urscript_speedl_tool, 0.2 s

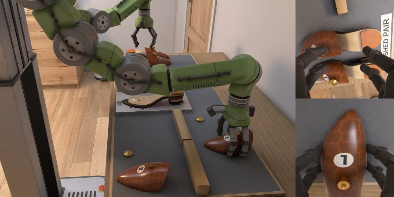R 268 541 693, 0 100 0, -9 0 100, 72, tips 19 -45 147, 18 43 147, -18 44 147, -18 -47 147. L -15 440 1403, 0 100 0, -99 0 14, 61, tips 19 38 146, 18 -38 146, -18 -39 147, -18 38 147. Base. Camera 565, 0 48 88, 100 -1 0

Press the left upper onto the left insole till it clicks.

speedl(in_tool([0.008, 0.009, -0.021, 0.00, 0.00, 0.00]), a=5) # right
rq_move(140) # right
set_thumb([0.000, 0.000, 0.000]) # right
set_index([0.000, 0.000, 0.000]) # right
set_middle([0.000, 0.000, 0.000]) # right
set_ring([0.000, 0.000, 0.000]) # right
speedl(in_tool([0.000, 0.000, 0.000, 0.00, 0.00, 0.00]), a=5) # left
rq_move(132) # left
set_thumb([0.000, 0.000, 0.000]) # left
set_index([0.000, 0.000, 0.000]) # left
set_middle([0.000, 0.000, 0.000]) # left
set_ring([0.000, 0.000, 0.000]) # left
set_base([0.000, 0.000, 0.00])
